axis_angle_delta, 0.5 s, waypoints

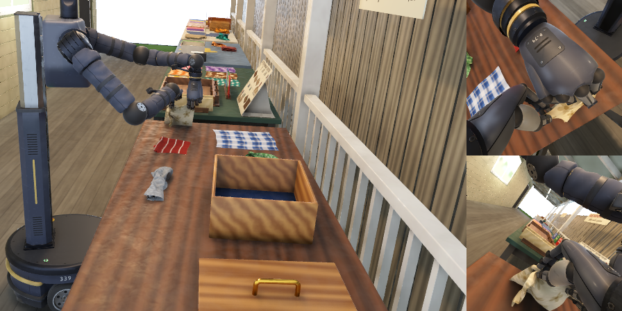R 509 105 114, 14 51 -85, 22 82 53, 0, tips 15 38 126, 23 51 125, 6 49 126, -10 43 56, -22 42 51. L 603 80 114, 14 54 -83, 21 81 55, 0, tips 15 -38 125, 24 -53 126, 6 -53 126, -10 -43 56, -22 -42 51. Base. Camera 71 -2181 686, 30 89 -33, 95 -30 8

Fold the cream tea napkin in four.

right position: -1.3 -4.8 -0.4; rotation: -0.25 0.87 0.41 0.2; thumb: 0.2 2.2 -0.9; index: -0.2 -0.9 -0.4; middle: -0.1 -0.9 -0.6; ring: -0.1 0.0 0.0; little: 0.0 0.0 0.0
left position: -1.2 -4.9 -0.3; rotation: -0.92 0.32 0.22 0.2; thumb: 0.2 -2.1 -0.8; index: -0.3 1.0 -0.4; middle: 0.0 1.0 -0.5; ring: 0.0 0.0 0.0; little: 0.0 0.0 0.0
base: 0.0 0.0 0.0
